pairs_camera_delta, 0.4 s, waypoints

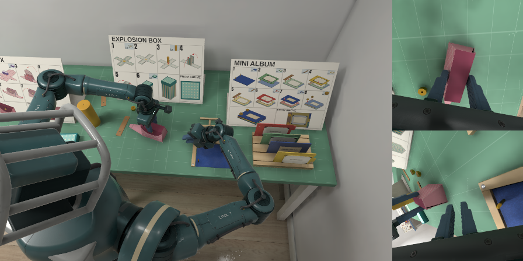R -38 36 1157, -66 14 74, 65 59 47, 13. L -187 -21 1174, 2 52 85, -36 80 -49, 35. Base. Camera 1056, -3 -52 -85

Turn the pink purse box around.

R: position x=+0 y=+0 z=+0 | L: position x=-1 y=-19 z=-30 rotation rx=-0.1 ry=-3.1 rz=-5.2 grip=-2 | base forward=+0 left=+0 turn_left=+0.0
